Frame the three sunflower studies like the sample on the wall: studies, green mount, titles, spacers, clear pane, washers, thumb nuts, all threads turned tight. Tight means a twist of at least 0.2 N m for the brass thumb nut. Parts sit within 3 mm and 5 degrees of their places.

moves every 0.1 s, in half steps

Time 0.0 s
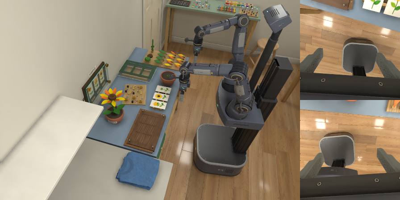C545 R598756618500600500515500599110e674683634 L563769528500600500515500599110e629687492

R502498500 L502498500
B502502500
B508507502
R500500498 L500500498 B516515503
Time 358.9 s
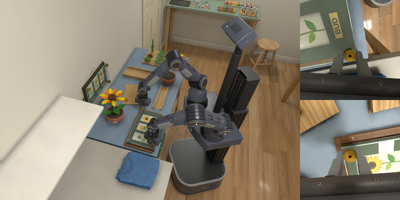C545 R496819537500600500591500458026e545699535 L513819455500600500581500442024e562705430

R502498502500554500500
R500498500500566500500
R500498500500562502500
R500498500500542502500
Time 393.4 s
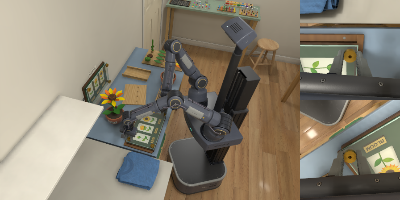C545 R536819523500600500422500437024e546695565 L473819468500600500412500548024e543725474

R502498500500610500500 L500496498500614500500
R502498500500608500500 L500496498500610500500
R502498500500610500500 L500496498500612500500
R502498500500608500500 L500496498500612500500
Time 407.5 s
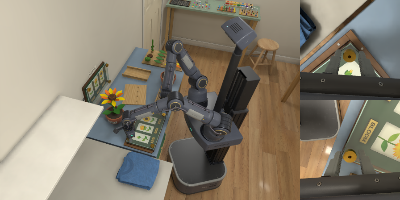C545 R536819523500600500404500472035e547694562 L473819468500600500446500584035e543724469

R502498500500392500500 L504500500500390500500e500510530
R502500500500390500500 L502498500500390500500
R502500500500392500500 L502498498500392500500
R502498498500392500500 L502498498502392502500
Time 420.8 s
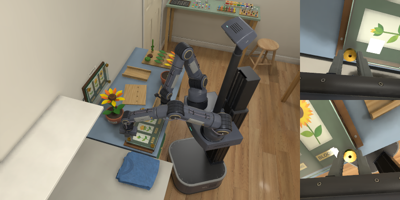C545 R536819523500600500565500576025e559688541 L473819468500600500598500482026e542725454

R500498500500538500500 L500498500500528500500
R500498500500570500500 L500498500500556500500
R502498498500556500500 L500498500500570500500
R502500498500522502500 L500498500502564502500e497504492
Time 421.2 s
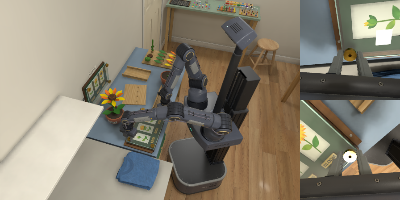C545 R536819523500600500586500550026e561688538 L473819468500600500585500447026e541726452

L502498500500542500500
hold
L502498500500502500500
hold
R500500500500504500500 L502498500500502500500
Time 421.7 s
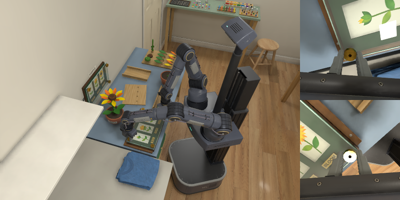C545 R536819523500600500587500550026e561688538 L473819468500600500577500436025e542726452

R500500500500526500500 L502498500500522500500
R500500500500552500500 L502498500500540500500
R500498498500564500500e506502487 L502498500500532500500
R500498498500564502500 L502498500500516500500
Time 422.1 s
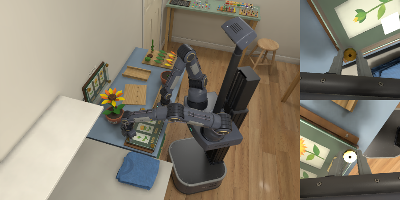C545 R536819523501600501598499521025e563688535 L473819468500600500565500424025e541726451

R500498498500540502500
hold
hold
R500498500500540502500 L502498500500540500500
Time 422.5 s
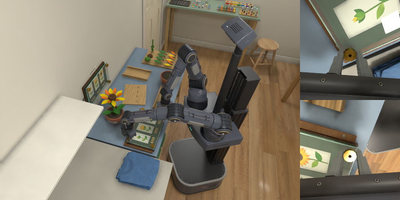C545 R536819523500600500600500505025e563688534 L473819468500600500564500423025e541726451

R500498500500570502500 L502498500500570500500
R500500500500556500500 L502498500500554500500
L502498498500522500500
hold
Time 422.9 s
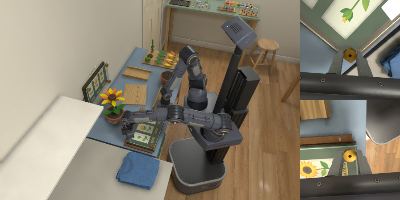C545 R536819523501600500596500471026e565688531 L473819468500600500534500406026e541727449

R500500502500500502500
hold
hold
R502500500500526500500 L502498500500500500510
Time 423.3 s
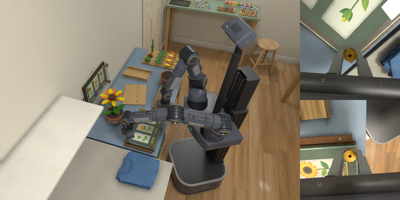C545 R536819523500600500595500470026e565688531 L473819468500600500534500406026e541727449

R502500500500554500500 L502498500500500500509
R502500500500566500500
R502498502500562500500
R502498502500540500500
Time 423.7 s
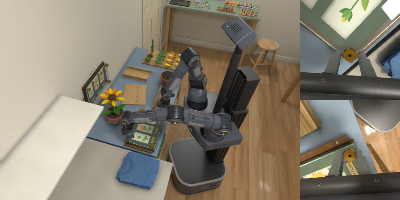C545 R536819523500600500576500435026e568689527 L473819468500600500534500406036e541727449

L502498500500492500500
L502498500500456502500
L502500500500418502500
L502498502500394500500
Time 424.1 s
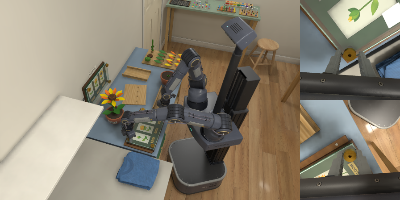C545 R536819523500600500571499430025e568689526 L473819468500600500560500420035e542726450

L502498502500390500500
L502498500500390500500
L502498500500390500500
L502498500500392500500
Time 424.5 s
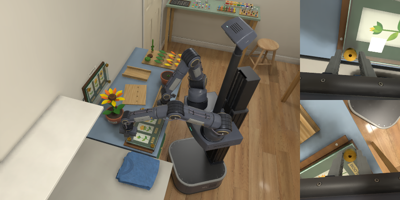C545 R536819523500600500571499430025e568689526 L473819468500600500599500486035e542725455

L502498502500392502500
L502498500500392502500
L502498500500398500500
L502500500500434500500
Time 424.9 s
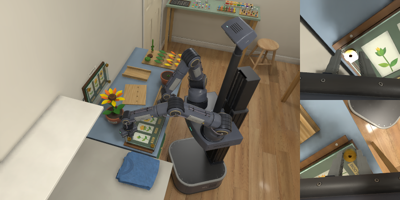C545 R536819523500600500571499430025e568689526 L473819468500600500581500559035e542724459

L502500500500474500500
hold
L502498500
R502500500500508502500 L502498500500502500465
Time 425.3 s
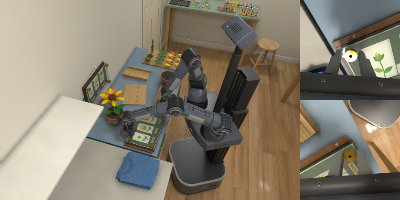C545 R536819523500600500571499430025e568689526 L473819468500600500574500568035e542724460

R502500500500538502500
R502500500500566500500
R502498500500554500500
hold
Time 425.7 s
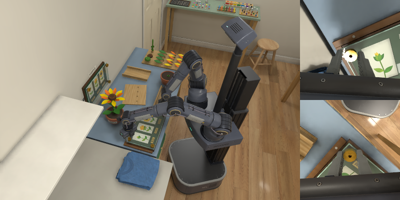C545 R536819523500600500545500411026e570690522 L473819468500600500574500567026e542724460

hold
L500498500500504502500
L500498500500526502500e500500502
L500498500500552500500
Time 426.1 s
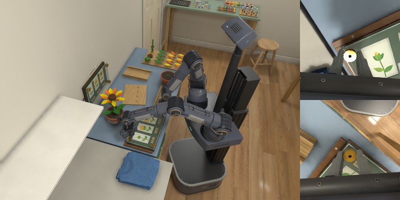C545 R536819523499600500544500410026e570690522 L473819468500600500578500562026e542724460

L500498498500566500500
L502498498500566500500
L500498498500542502500
L500498498
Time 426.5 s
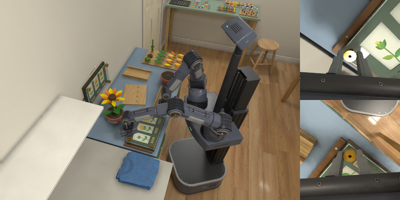C545 R536819523500600500544500410026e570690522 L473819468500600500596500526026e542724458

hold
L500498498498500500500
hold
hold
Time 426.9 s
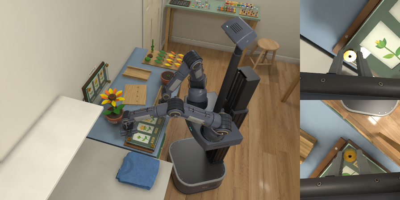C545 R536819523499600500544500410026e570690522 L473819468500600500597500525026e542724458

R502500500500528498500 L500498498500526502500
R502500500500554498500e522518452 L500498498500554502500
R502500500502566500500e537530426 L500498498500566500500
R500500500502562502500e542536423 L500498498500562500500
